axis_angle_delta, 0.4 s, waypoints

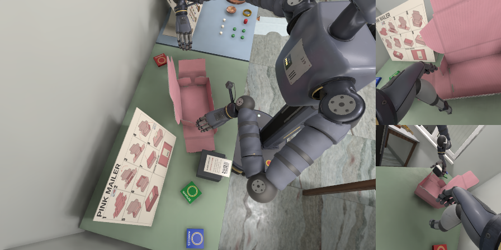R 498 -328 163, -3 26 -97, -12 96 26, 52, tips 15 14 124, 22 80 126, 4 81 126, -12 81 122, -27 83 109. L 413 79 100, 5 -26 -97, -95 -31 3, 96, tips 16 14 122, 21 -108 123, 4 -111 124, -12 -112 119, -29 -107 100. Base. Camera 546 470 973, -3 -38 -92, -100 6 1

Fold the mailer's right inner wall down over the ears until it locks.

right gripper: 5.2; thumb: 0.0 0.1 0.0; index: 0.0 -0.1 0.0; middle: 0.0 0.0 0.0; ring: 0.0 0.0 0.0
left position: 0.1 -1.4 1.3; rotation: -0.45 0.68 0.58 0.1; thumb: -0.1 -0.2 0.1; index: 0.0 0.2 0.1; middle: 0.0 0.5 0.2; ring: 0.0 0.5 0.2; little: 0.1 0.3 0.2
base: 0.0 0.0 0.0
